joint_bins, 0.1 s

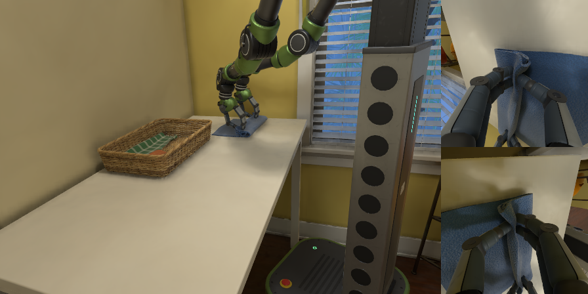R joints 2 26 50 3 -66 161, 558 -252 820, -48 -14 -87, -84 -24 50, 3, tips 0 -13 144, 12 8 149, -12 6 149. L joints -30 31 42 -8 -66 -131, 502 -64 818, -48 -14 -87, 83 24 -50, 4, tips 0 13 144, 12 -9 149, -12 -7 149. Torso joints 746. Base. Camera -321 984 1220, 63 -69 -35, -75 -65 -7

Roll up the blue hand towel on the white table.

129 123 137 131 132 126 0 128 123 131 128 133 130 128 132 130 126 122 138 122 129 132 0 128 133 131 128 123 131 128 123 130 128 128 128 128
